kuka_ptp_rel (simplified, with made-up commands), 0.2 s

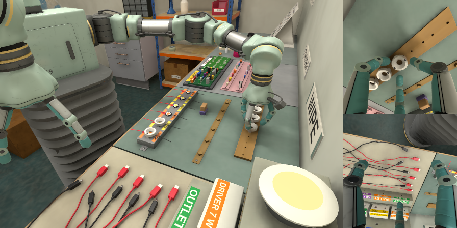R joints 100 34 -79 112 -121 128 125, 433 -132 224, 0 0 -100, 0 100 0, 142, tips 0 -82 147, 71 41 147, -71 41 147. L joints 89 42 -99 54 -115 98 -101, 610 417 46, 0 0 -100, 13 -99 0, 50, tips 0 33 146, 28 -16 146, -28 -17 147. Torso joints 309. Base. Camera 837 -156 470, -62 55 -56, 69 72 -6

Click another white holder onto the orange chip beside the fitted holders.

L: PTP_REL {A1 -0.73, A2 -0.05, A3 0.20, A4 -0.03, A5 0.06, A6 -0.73, A7 0.37}
